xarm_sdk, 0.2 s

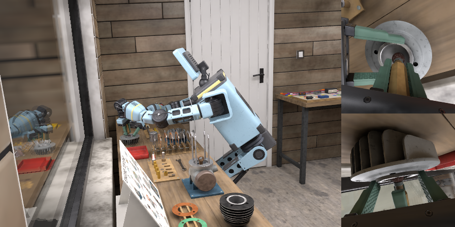R 672 117 61, 29 80 -53, -94 35 0, 68. L 681 132 80, -7 -22 -97, 35 91 -23, 25. Base. Camera 51 2115 672, 16 -96 -23, -99 -15 -6
right.set_servo_cartesian([672.3, 117.1, 60.6, 179.9, 58.3, -110.3])
right.set_gripper_position(529)
left.set_servo_cartesian([681.2, 132.3, 80.4, -166.7, 0.8, 159.1])
left.set_gripper_position(192)
base.move(0.0, 0.0, 0.0)

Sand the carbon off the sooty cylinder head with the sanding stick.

right.set_servo_cartesian([672.8, 116.2, 47.1, 179.4, 56.8, -110.8])
right.set_gripper_position(454)
left.set_servo_cartesian([671.8, 131.8, 75.4, -166.9, 0.6, 159.2])
left.set_gripper_position(3)
base.move(-0.1, 0.0, 0.0)
